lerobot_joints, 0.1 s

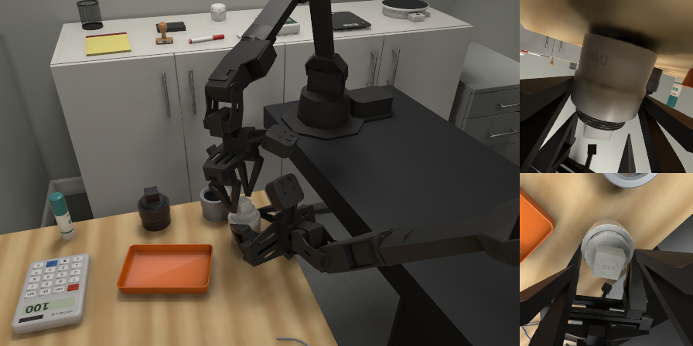R joints 39 22 92 11 63 -101, 389 -159 90, -7 16 -99, -70 -71 -6, 56. L joints 60 53 77 -17 -27 13, 385 -151 48, 36 -90 -25, 93 38 0, 58. Camera 576 430 573, -29 -77 -57, -94 35 0
{"right_j1.pos": 39.1, "right_j2.pos": 22.4, "right_j3.pos": 92.0, "right_j4.pos": 10.7, "right_j5.pos": 63.3, "right_j6.pos": -101.0, "right_grip.pos": 85, "left_j1.pos": 60.2, "left_j2.pos": 53.1, "left_j3.pos": 77.2, "left_j4.pos": -16.9, "left_j5.pos": -26.8, "left_j6.pos": 13.2, "left_grip.pos": 88}

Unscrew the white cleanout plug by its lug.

{"right_j1.pos": 39.1, "right_j2.pos": 22.4, "right_j3.pos": 92.0, "right_j4.pos": 10.8, "right_j5.pos": 63.2, "right_j6.pos": -77.0, "right_grip.pos": 85, "left_j1.pos": 60.2, "left_j2.pos": 53.1, "left_j3.pos": 77.2, "left_j4.pos": -16.9, "left_j5.pos": -26.8, "left_j6.pos": 13.2, "left_grip.pos": 82}
